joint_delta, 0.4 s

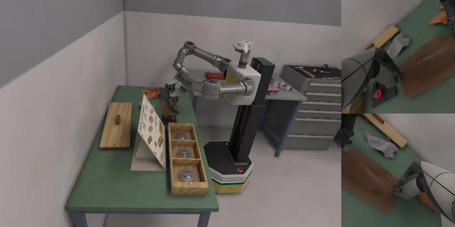R joints 96 57 -92 111 -118 62 -100, 597 -105 64, 0 0 -100, 99 11 0, 0, tips 17 42 135, 18 56 136, 7 49 68, -11 47 60. L joints 89 54 -82 112 -121 72 -98, 592 94 63, 0 0 -100, -100 4 0, 0, tips 18 -44 133, 18 -58 134, 7 -48 68, -11 -47 60. Torso joints 608. Base. Camera 814 1566 866, -12 -85 -51, -99 10 7

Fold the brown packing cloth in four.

R483483496457491479481501t504532485i505469484m500499501r500500500 L487486494464486487493500t502477489i504521490m500500500r500500500 B500500500
